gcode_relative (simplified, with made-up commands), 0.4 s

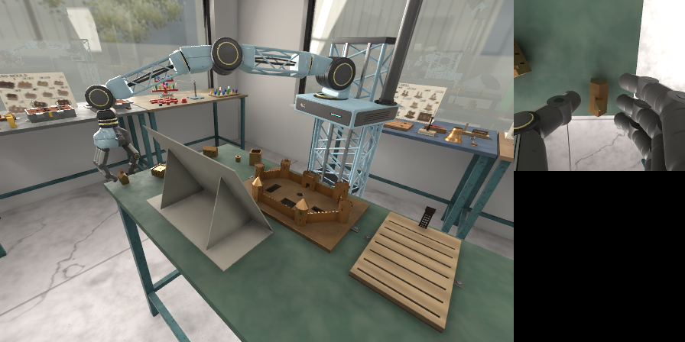R 984 -150 45, 1 13 -99, 97 24 4, 47, tips 0 -37 176, 30 33 178, 0 33 179, -30 33 178. Base. Camera 948 794 483, -46 -75 -47, -86 51 3

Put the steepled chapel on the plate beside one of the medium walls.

G91 G1 X-0.1 Y0.3 Z-7.6 A0.0 B0.0 C0.0 S12.2
M100 (thumb) 0.0 14.2 0.1
M100 (index) 0.0 -13.9 0.1
M100 (middle) 0.0 -13.9 0.1
M100 (ring) 0.0 -13.9 0.1
